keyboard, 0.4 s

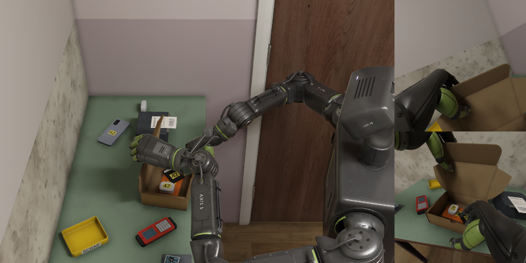R -11 1182 1061, -17 82 -55, -98 -9 18, 40, tips 15 9 125, 15 84 126, 6 43 74, -10 40 66, -21 39 59. L -161 1048 1021, -53 72 45, 75 65 -16, 26, tips 16 -13 124, 17 -62 123, 6 -46 73, -10 -40 63, -21 -39 57. Base. Camera 2001, 0 69 72, 100 0 0

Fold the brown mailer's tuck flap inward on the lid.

R> little -1 -1 1 L> d5 r2 s2 i3 j16 x12 thumb -1 13 2 index -1 -11 3 middle 0 -2 -2 ring 0 0 -3 little 0 -1 -2
